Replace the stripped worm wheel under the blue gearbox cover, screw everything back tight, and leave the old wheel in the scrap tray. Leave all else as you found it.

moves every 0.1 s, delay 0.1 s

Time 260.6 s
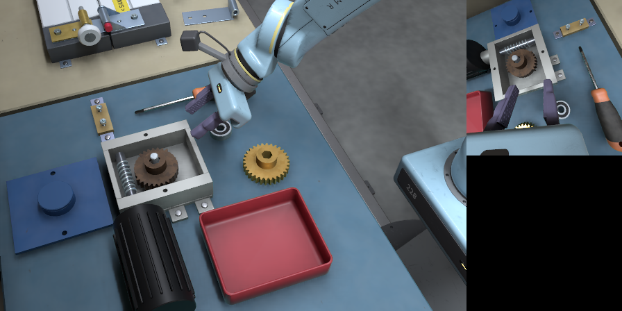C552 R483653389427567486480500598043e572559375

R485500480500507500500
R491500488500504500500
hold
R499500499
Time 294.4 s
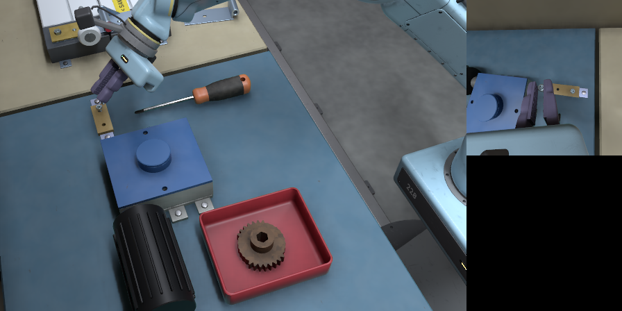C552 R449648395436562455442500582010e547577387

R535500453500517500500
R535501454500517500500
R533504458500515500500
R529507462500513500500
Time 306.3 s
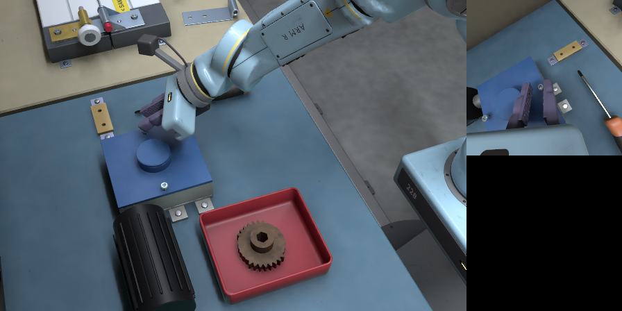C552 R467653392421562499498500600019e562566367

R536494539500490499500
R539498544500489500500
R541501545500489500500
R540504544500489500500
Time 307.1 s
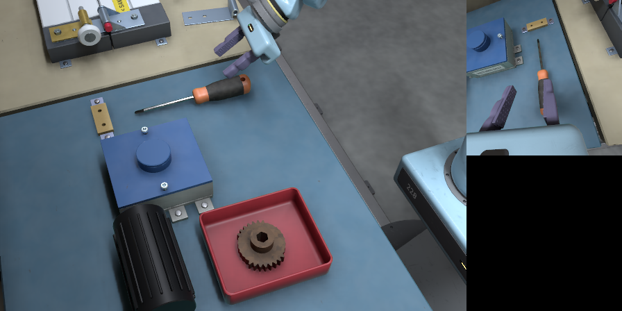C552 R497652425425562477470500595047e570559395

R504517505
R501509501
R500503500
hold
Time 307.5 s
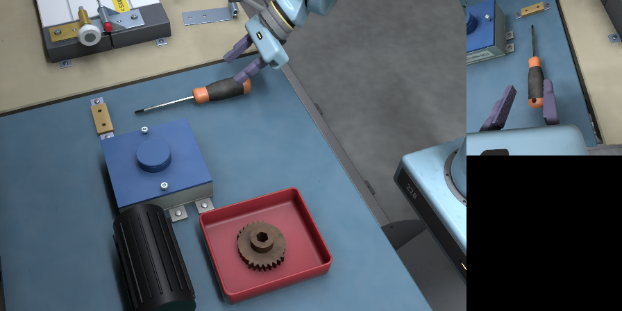C552 R499659428425562475468500595047e565563399

hold
R498505499
R496510498
R495514497500501500500
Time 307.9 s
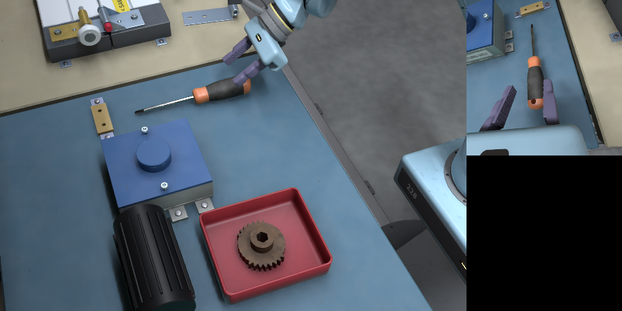C552 R499661428425562475468500595047e564563399

R496516497
R496518498
R497517499
R498513500
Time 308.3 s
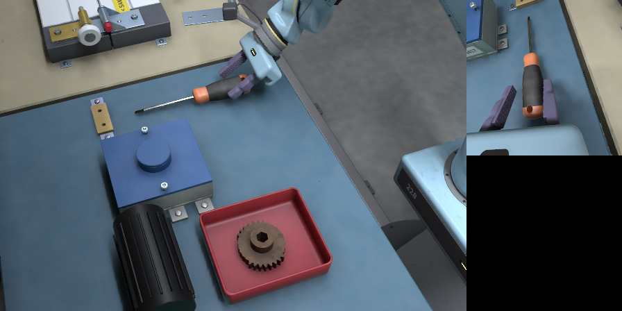C552 R497668427425562475469500595047e558568400

R499509499
R500505498
R501501497500500500475
hold
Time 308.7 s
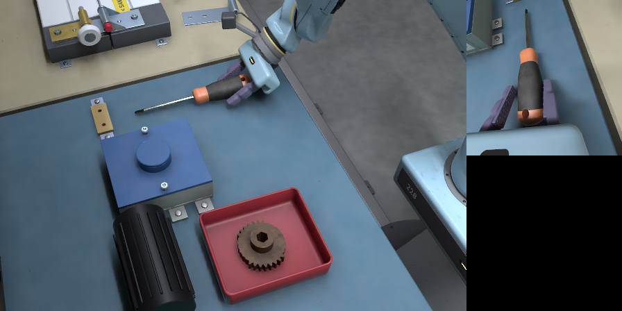C552 R497671427425562475469500595047e555570400

hold
hold
hold
hold
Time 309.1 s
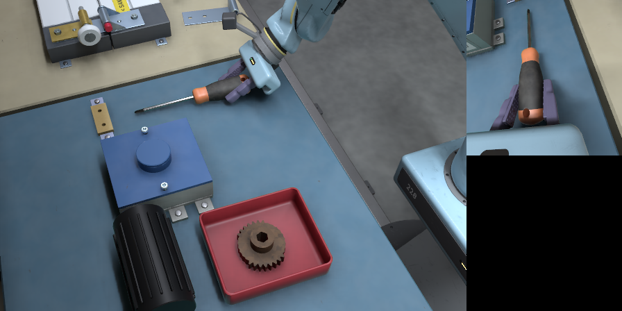C552 R497671426425562475469500595036e555570400

hold
R499495501
R499489501500499499500
R496478504501494497500
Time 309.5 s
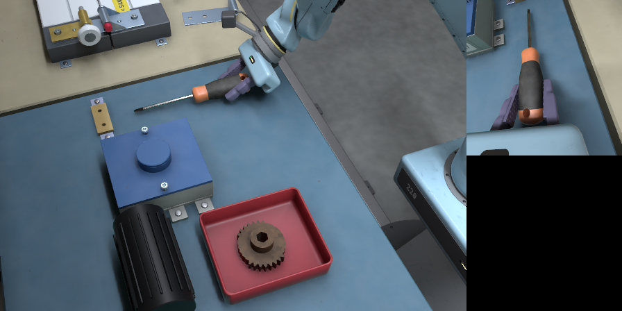C552 R497670426426562475468500595035e556570400

R492471509502489495500
R489472515504485492500
R487477517505481490500e496504506
R485480518506479490500
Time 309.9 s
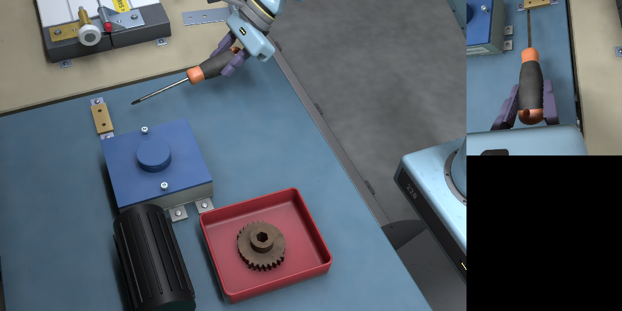C552 R493658431438570465451500587035e561566401

R483481516508477490500
R481480515510476489500
R478480512511475489500
R475481506512474491500
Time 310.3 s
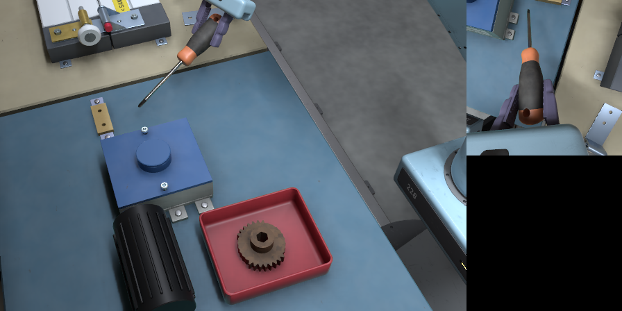C552 R484650438464583457423500564035e555571405

R474481502512474493500
R473481497513474494500
R473481493515473495500
R473481487516472496500
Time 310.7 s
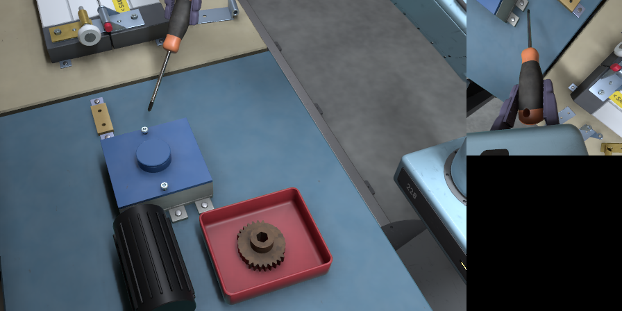C552 R473642437490593465404500529035e546581408

R475480479517470498500
R477480472518468500500
R481483467517471502500
R488489468513477503500
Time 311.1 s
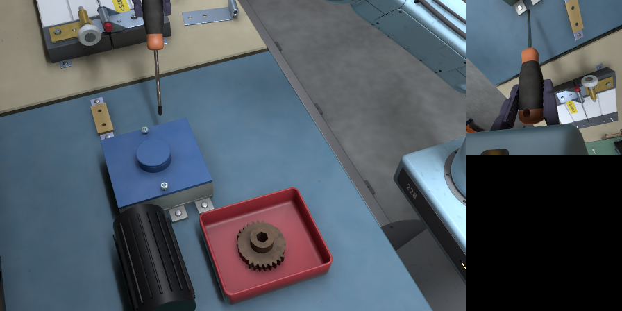C552 R463633427502599490402500483035e538590404

R497493469508486502500
R504494470503494501500
R508492471501498500500
R511489472
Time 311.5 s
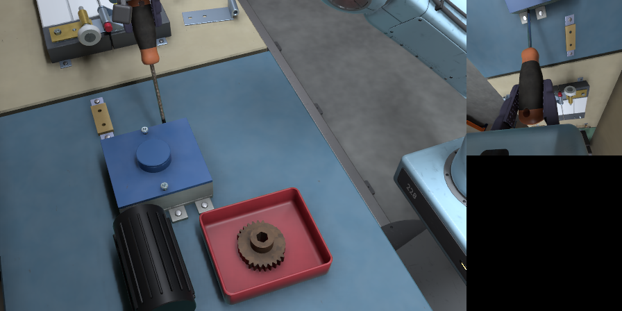C552 R462630414499600501406500465035e540585392

R513490468
R512492470
R511493470
R509495474498500499500
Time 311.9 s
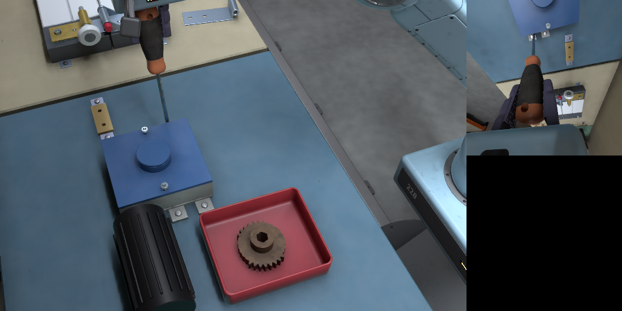C552 R467626401500600501406500465035e546577384

R509496476
R508497479
R505498485
R504498488
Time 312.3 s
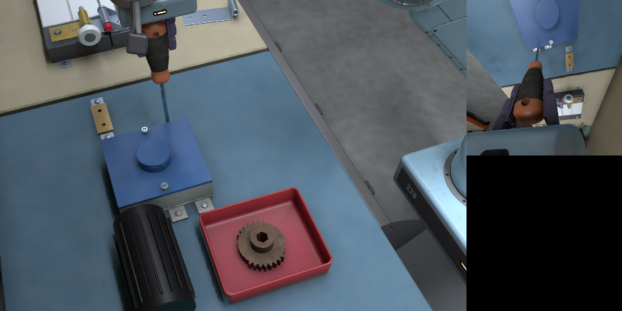C552 R470624393500600503407501464034e551573378

R501496495
R499491502
R498480506497499499500
R499472506499494500500
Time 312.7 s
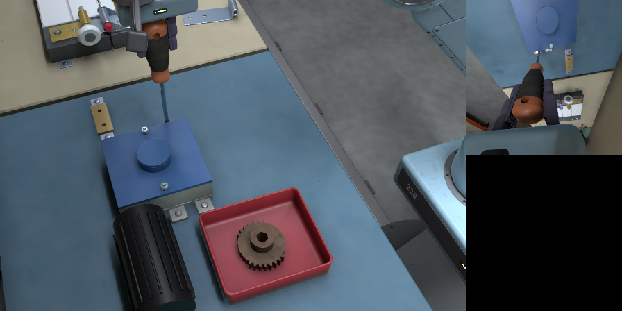C552 R471621392501600500407501464034e551573378

R501475496500481500500
R504481487500468500500
R506491481500457500500
R508497479500451500500
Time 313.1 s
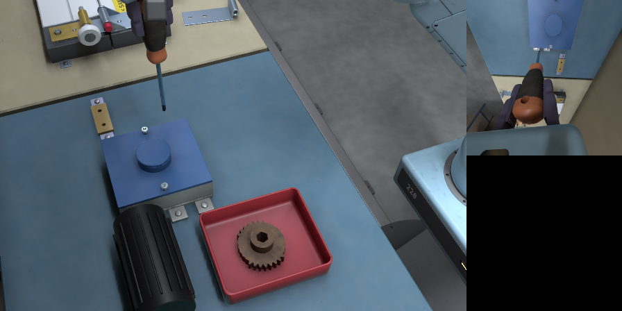C552 R471612389501600499425500434033e551573381

R510500480501449500500
R510500481501448500500
R510499482500448500500
R510500484500449500500
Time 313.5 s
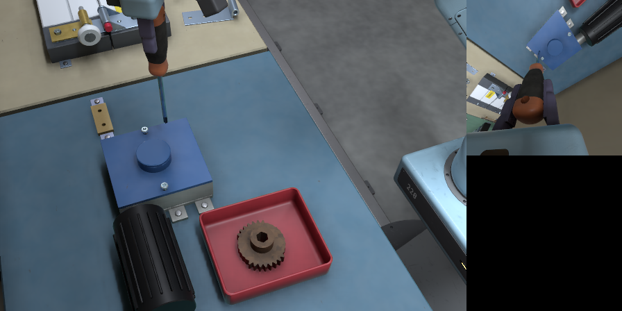C552 R476612380501600500493500400033e557568380

R510500486500449500500
R509499487500449500500
R507500488500449500500
R506500489500449500500
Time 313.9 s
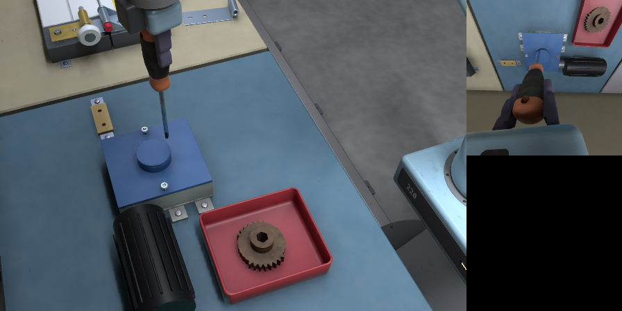C552 R480612374501600500565499424033e561565381

R505500490500448500500
R503500491500449500500
R502499490500448500500
R501500490500450500500
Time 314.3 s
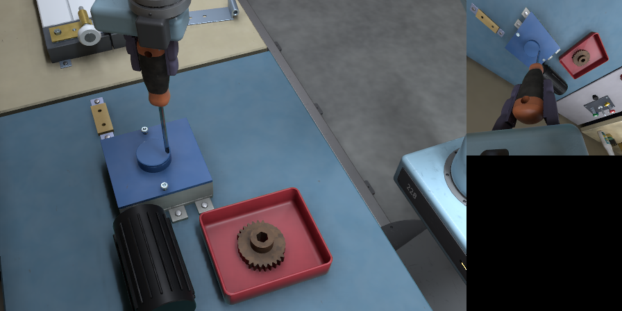C552 R482612370500600500600500492033e563564383

R500503491500454500500
R499505493500462500500
R498507495500475500500
R499507497500488500500
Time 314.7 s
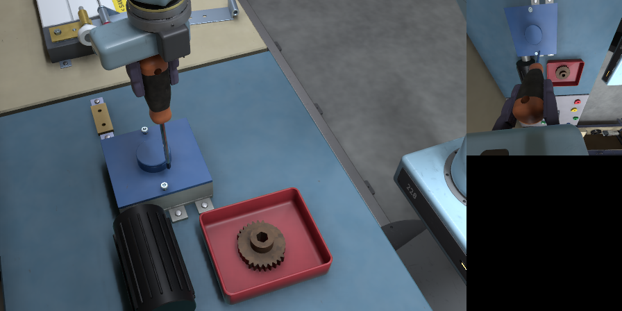C552 R482613366500600500585500553033e562564385

R500504499500496500500
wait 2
R500499500500500500500
hold
R499500500
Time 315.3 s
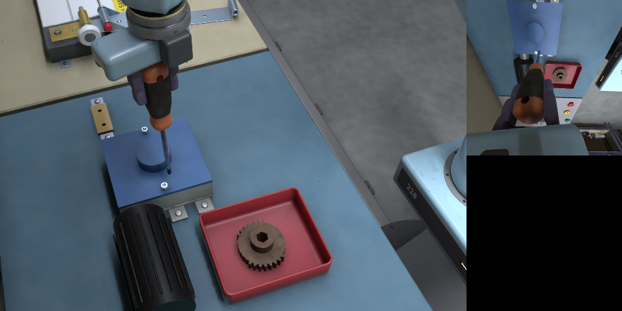C552 R482615366500600500581500559033e561564385

R498500498
R498500496
R498499495
R497499495
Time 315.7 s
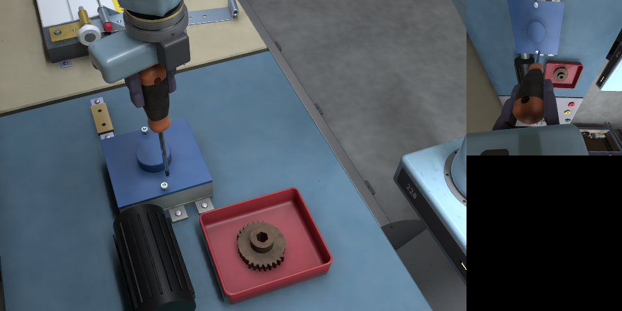C552 R481615365500600500581500559033e561565385

R497500495
R498501496
R498502497500500501500
R499504499
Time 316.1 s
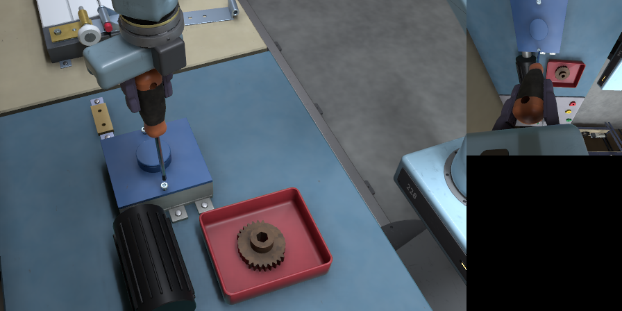C552 R480615363500600500581500558033e559566384

R500505500
R500505500
R500505500
R500505500
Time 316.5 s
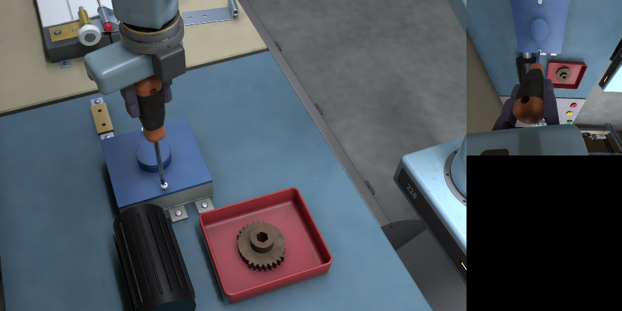C552 R480617362500600500581500559033e559566384

R500505501
R499500500
hold
hold
